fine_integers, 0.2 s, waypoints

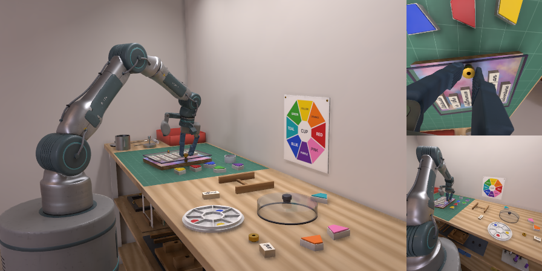R 577 314 58, -7 20 -98, -94 30 13, 23. Base. Camera -107 -1209 414, 45 88 -16, 88 -46 -3
57700,31352,5840,-17969,24857,3213,2300,0,0,0

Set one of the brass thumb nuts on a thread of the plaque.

57904,31682,5833,-13217,27247,3051,1501,10,-10,-1
